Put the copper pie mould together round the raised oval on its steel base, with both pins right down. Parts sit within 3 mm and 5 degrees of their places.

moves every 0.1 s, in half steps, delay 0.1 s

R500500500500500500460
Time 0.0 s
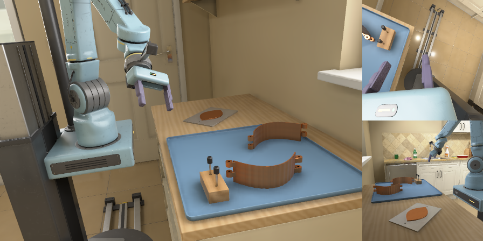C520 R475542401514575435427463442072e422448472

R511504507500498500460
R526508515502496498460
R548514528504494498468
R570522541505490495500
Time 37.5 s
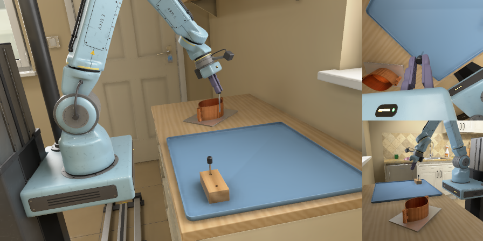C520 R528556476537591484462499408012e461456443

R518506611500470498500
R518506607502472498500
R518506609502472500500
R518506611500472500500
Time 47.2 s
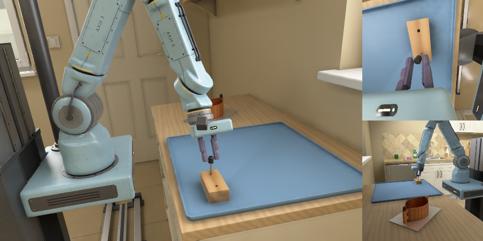C520 R510583403510593464403502477019e473461428

hold
hold
hold
hold
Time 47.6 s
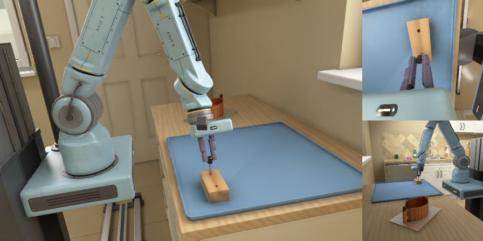C520 R510583403510593464403502477013e473461428

hold
hold
hold
R500488498
R500474498
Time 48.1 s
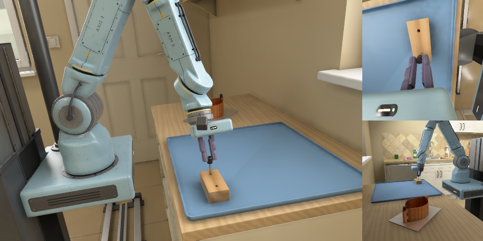C520 R510583403510593464403502477012e473461428

R498458498
R500448502500498500500
R505438524500492500500
R511438553500486500500
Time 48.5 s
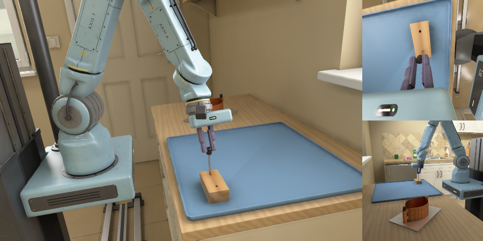C520 R510575402510593464403502476012e464457426

R516458581500478502500
R519480598498472502500
R516494607498468500500
R508496610500466498500
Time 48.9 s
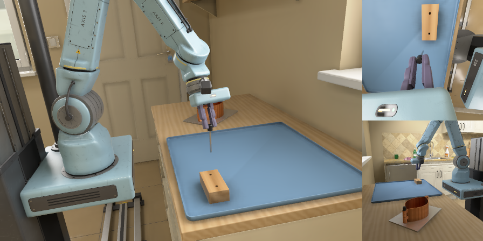C520 R513565418515593466408501461012e456453430

R504496608500464500500
R504496610500462500500
R504496606500462500500
R502496607500462498500
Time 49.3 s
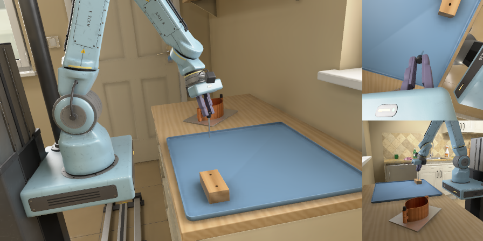C520 R514564442524592470421501438012e455453437

R501496603500464498500
R499496601500464500500
R499496603500462500500
R497496605500462498500
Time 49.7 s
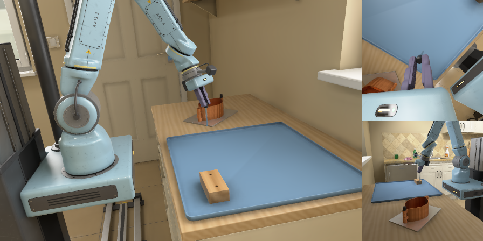C520 R514563464532592478442501419012e456454443

R498494607500462498500
R498496607500462500500e524514527
R498496609500462500500e526518529
R498496609500464498500
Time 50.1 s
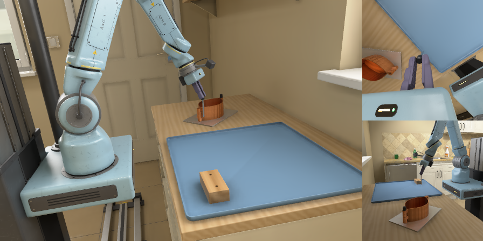C520 R514562488538592488467501405012e460457449

R494496612500466498500
R496500611500468498500
R498502607500470498500
R496506595500476500500
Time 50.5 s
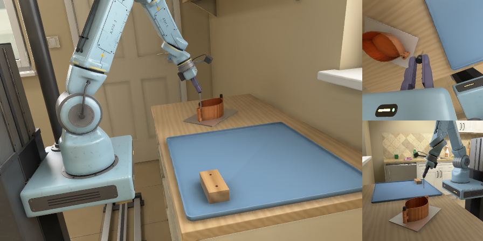C520 R513562512541591497493500400012e465462458

R497510571500484500500
R499514542
R498510518
hold
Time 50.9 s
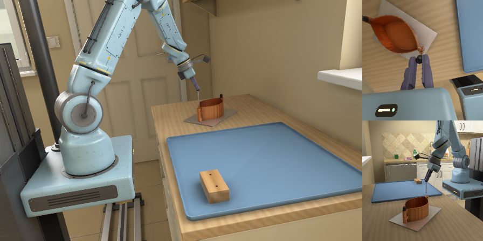C520 R512564528541591502505500400012e470467466

hold
R500500500
hold
hold
hold
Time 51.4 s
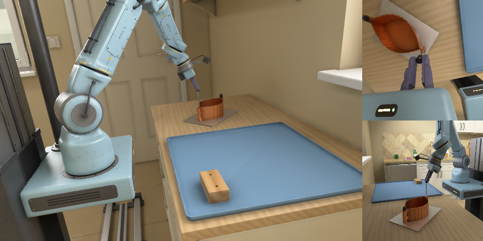C520 R512564528541591502505500400012e470467467

R500502500500498500500
R498506502
R498510502
R498512502
R500512500
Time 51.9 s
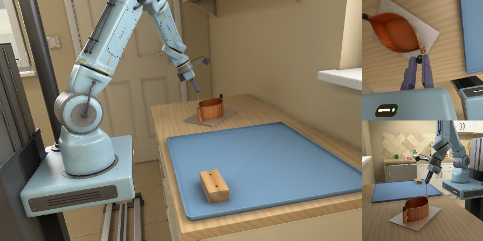C520 R512566529541591502506500400012e470468467

R500510500
R500506500502500502500
hold
R500500500500500500500
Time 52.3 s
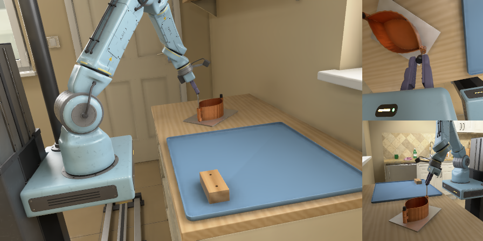C520 R512568529540591503506501400012e471468468

hold
R500502500
R500510500
R500522500
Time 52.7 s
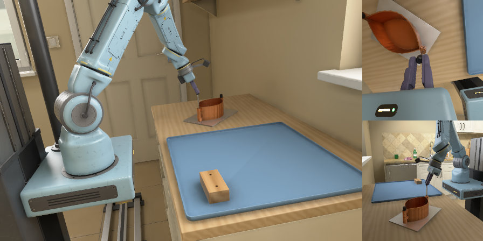C520 R512568529541591503506501400012e471469468

R500532500
R500538500
R498540500
R498538500
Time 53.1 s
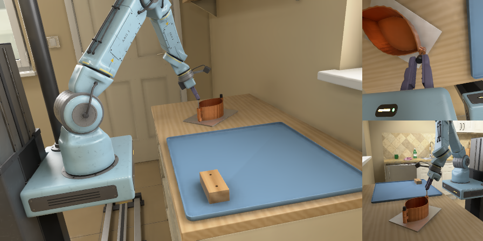C520 R512575529541591503506501400012e473471471

R500534500
R500530500
R500522500
R500516500
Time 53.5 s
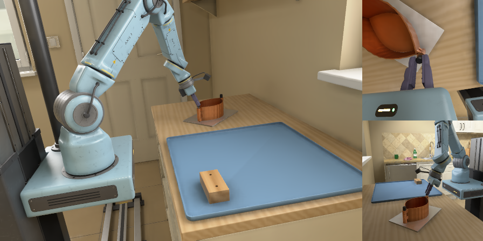C520 R512582529541591503506501400012e475475475

R500510500
hold
hold
R500500500
hold
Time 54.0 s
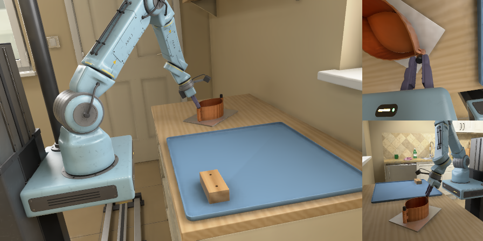C520 R512584529541591503506501400012e475476476

hold
hold
R500500500500500500510
R500500500500500500508
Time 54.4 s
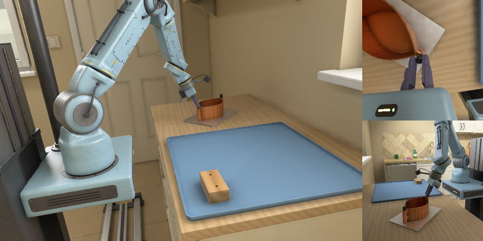C520 R512584529541591503506501400012e475476476

hold
hold
hold
hold
R500496498500500500510
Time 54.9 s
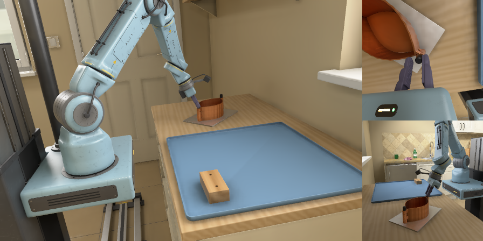C520 R512584529541591503506501400020e475476476

R499492496
R499482496
R499468496
R495444491
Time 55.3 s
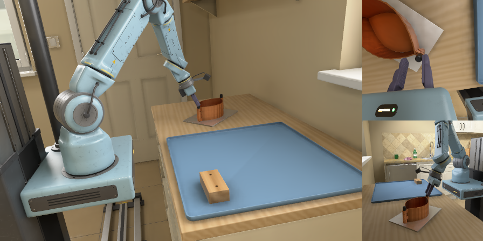C520 R512581528541591503506501400030e475474475

R486426486
R474422471
R465434460
R469452462500502500500
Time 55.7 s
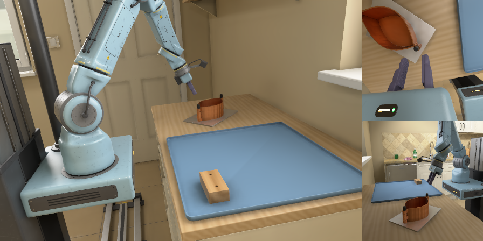C520 R508566523541591503506501400030e468466466

R477472475
R488488487
hold
hold
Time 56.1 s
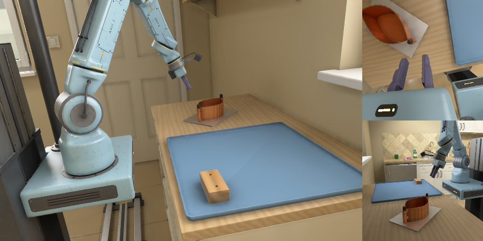C520 R503560518541591503505501400030e461460459

hold
hold
hold
hold
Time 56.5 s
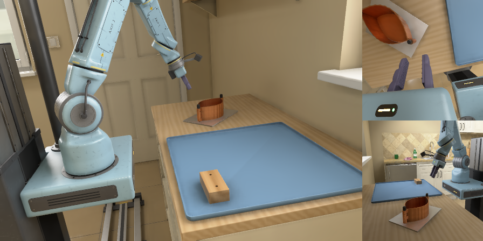C520 R503560519541591503505501400030e461460459

hold
hold
hold
hold
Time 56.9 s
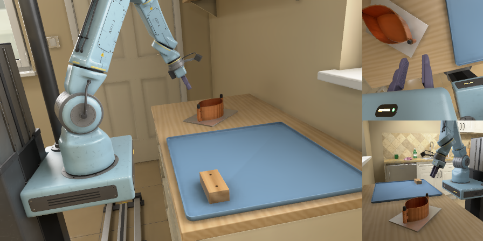C520 R503560519541591503505501400030e461460459

done
